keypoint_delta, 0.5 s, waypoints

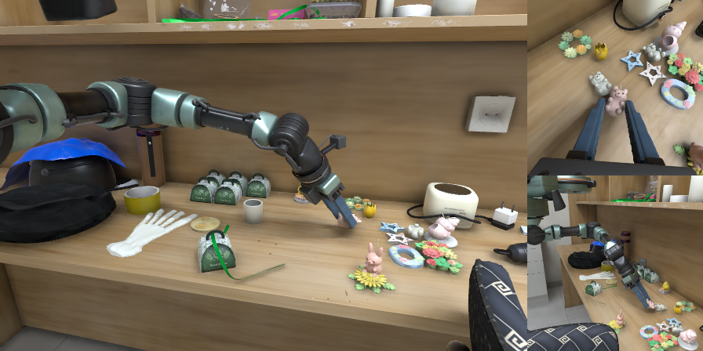R 178 288 591, 54 79 29, 47 0 -88, 31. Camera 330, 0 31 95, 100 -1 0

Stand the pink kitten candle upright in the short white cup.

R415497426474499517487499538
